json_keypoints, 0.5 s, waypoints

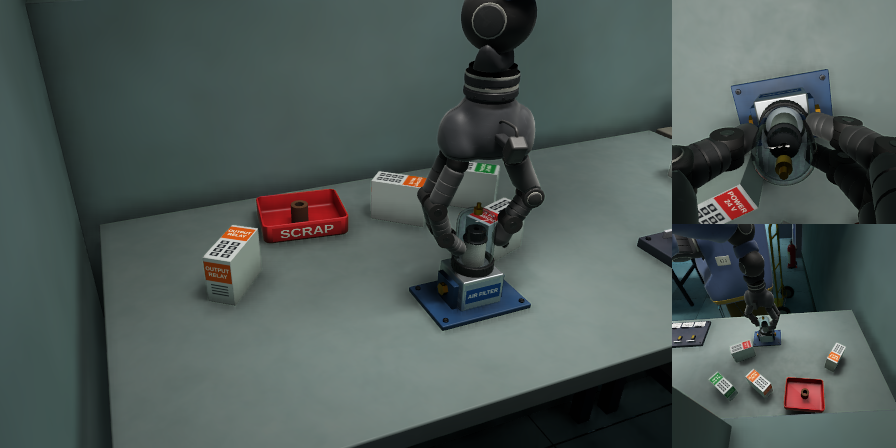R 502 46 102, -1 0 -100, 51 86 -1, 39, tips 0 -33 176, 15 28 178, -15 29 178. Camera 85 582 482, 70 -53 -48, -61 -79 -1
{"arm": {"points": [503.1, 46.0, 222.1, 486.8, 20.3, 102.3, 516.6, 71.2, 101.9], "thumb": [0.0, -32.8, 176.3], "index": [15.2, 27.8, 177.6], "middle": [-15.2, 29.4, 178.0]}}

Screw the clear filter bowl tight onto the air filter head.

{"arm": {"points": [502.9, 45.8, 222.1, 490.5, 26.9, 102.2, 512.5, 65.0, 102.0], "thumb": [0.0, -10.0, 167.9], "index": [15.2, 12.0, 172.7], "middle": [-15.2, 11.9, 172.9]}}
